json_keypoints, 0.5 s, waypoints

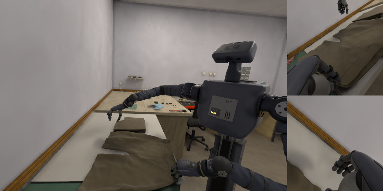R 427 -624 132, 18 -11 -98, 83 -52 21, 42, tips 15 18 124, 21 75 125, 4 76 125, -13 76 122, -28 78 109. L 362 -54 27, -2 -36 -93, -49 81 -31, 0, tips 11 -51 120, 21 -56 126, 4 -59 128, -13 -47 122, -28 -49 109. Base. Camera 869 265 532, -62 -76 -20, -78 62 6
{"right": {"points": [405.5, -610.2, 249.3, 401.0, -607.6, 125.5, 452.6, -639.6, 138.5], "thumb": [15.3, 18.3, 124.4], "index": [20.7, 75.1, 125.1], "middle": [3.7, 75.6, 125.2], "ring": [-12.7, 75.7, 121.7], "little": [-27.9, 77.6, 108.9]}, "left": {"points": [364.1, -10.0, 138.3, 357.1, -45.6, 23.5, 366.9, -61.9, 29.7], "thumb": [10.6, -51.1, 119.9], "index": [21.1, -55.5, 126.4], "middle": [3.9, -58.5, 127.9], "ring": [-12.6, -47.2, 121.7], "little": [-28.0, -48.8, 109.4]}, "base": [0.0, 0.0, 0.000]}

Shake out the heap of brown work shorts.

{"right": {"points": [409.8, -611.7, 248.5, 402.0, -610.3, 124.7, 458.8, -635.6, 137.0], "thumb": [15.2, 18.1, 124.4], "index": [20.7, 75.6, 125.1], "middle": [3.6, 75.5, 125.2], "ring": [-12.8, 75.9, 121.6], "little": [-27.9, 78.3, 108.9]}, "left": {"points": [364.1, -10.1, 137.7, 357.0, -45.6, 22.9, 366.9, -61.9, 29.0], "thumb": [19.7, -73.3, 107.2], "index": [19.6, -32.9, 116.1], "middle": [4.7, -43.2, 119.7], "little": [-28.0, -49.3, 109.4]}}
